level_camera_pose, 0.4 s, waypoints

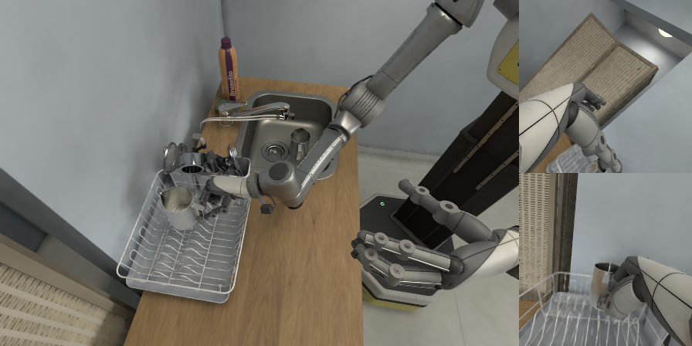R -148 713 365, -55 77 -32, -82 -43 38, 0, tips 17 41 133, 18 54 134, 7 48 68, -11 47 60. L 166 340 177, -74 8 66, 67 9 74, 104, tips 9 10 133, 25 -112 135, 7 -113 135, -11 -113 131. Camera 994, 0 82 57, 100 0 0
R463678341445577468418457538000t500500500i500500500m500500500r500500500 L542585294426508566567509574104t500500500i500500500m500500500r500500500

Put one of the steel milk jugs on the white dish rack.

R463682343447579469417459538000t500528487i506471483
